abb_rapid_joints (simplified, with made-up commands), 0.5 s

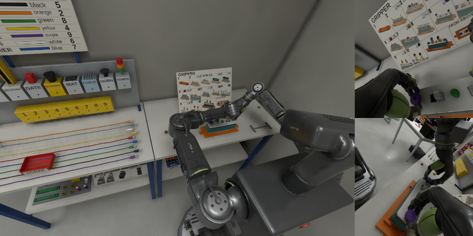R joints 63 37 -42 71 95 -99 -68, 519 -220 99, -2 1 -100, -14 99 2, 19, tips 13 29 124, 24 65 126, 6 62 125, -10 41 57, -21 40 52. L joints 90 4 -93 88 54 -94 102, 520 -48 99, 1 0 -100, -95 -32 0, 20, tips 14 -28 124, 24 -63 125, 6 -63 125, -10 -42 57, -22 -41 52. Torso joints 354. Base. Camera -40 387 815, 65 -24 -72, -29 -96 7
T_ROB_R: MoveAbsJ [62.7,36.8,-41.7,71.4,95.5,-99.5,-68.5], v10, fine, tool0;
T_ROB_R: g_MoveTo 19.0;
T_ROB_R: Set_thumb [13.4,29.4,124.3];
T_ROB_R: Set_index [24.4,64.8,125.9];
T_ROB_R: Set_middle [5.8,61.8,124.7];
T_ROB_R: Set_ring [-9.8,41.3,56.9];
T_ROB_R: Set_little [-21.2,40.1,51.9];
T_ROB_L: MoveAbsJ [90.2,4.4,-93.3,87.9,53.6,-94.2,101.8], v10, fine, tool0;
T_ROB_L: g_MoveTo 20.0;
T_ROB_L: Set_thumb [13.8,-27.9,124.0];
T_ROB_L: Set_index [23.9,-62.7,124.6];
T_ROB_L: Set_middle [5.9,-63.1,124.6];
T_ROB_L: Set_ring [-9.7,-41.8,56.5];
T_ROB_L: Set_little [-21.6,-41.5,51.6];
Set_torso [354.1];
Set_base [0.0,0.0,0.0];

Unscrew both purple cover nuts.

T_ROB_R: MoveAbsJ [63.2,36.5,-42.0,71.0,95.4,-100.3,-69.4], v10, fine, tool0;
T_ROB_R: g_MoveTo 27.5;
T_ROB_R: Set_thumb [16.5,25.1,124.5];
T_ROB_R: Set_index [24.4,69.1,126.1];
T_ROB_R: Set_middle [5.8,67.1,125.0];
T_ROB_R: Set_ring [-9.4,40.5,57.6];
T_ROB_R: Set_little [-20.2,39.8,52.1];
T_ROB_L: MoveAbsJ [90.1,3.8,-93.1,87.0,53.9,-95.0,102.1], v10, fine, tool0;
T_ROB_L: g_MoveTo 23.5;
T_ROB_L: Set_thumb [15.0,-27.1,124.0];
T_ROB_L: Set_index [23.8,-65.6,124.7];
T_ROB_L: Set_middle [5.3,-65.1,124.6];
T_ROB_L: Set_ring [-9.8,-40.7,56.6];
T_ROB_L: Set_little [-21.4,-40.6,52.8];
Set_base [0.0,-0.1,0.0];
